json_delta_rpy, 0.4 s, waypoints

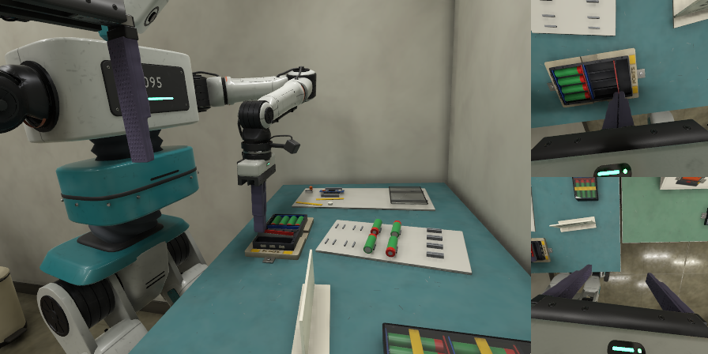R 372 -309 297, 0 0 -100, 0 -100 0, 128. L 292 115 55, -7 -1 -100, 17 -99 0, 1. Base. Camera 633 -452 329, -47 85 -23, 88 46 -10

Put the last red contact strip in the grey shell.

{"right": {"position": {"x": 0.0, "y": 0.1, "z": 0.0}}, "left": {"position": {"x": 1.5, "y": 0.0, "z": -4.0}, "rotation": {"roll": 0.5, "pitch": -2.1, "yaw": 0.5}}, "base": {"forward": 0.0, "left": 0.1, "turn_left": 0.0}}
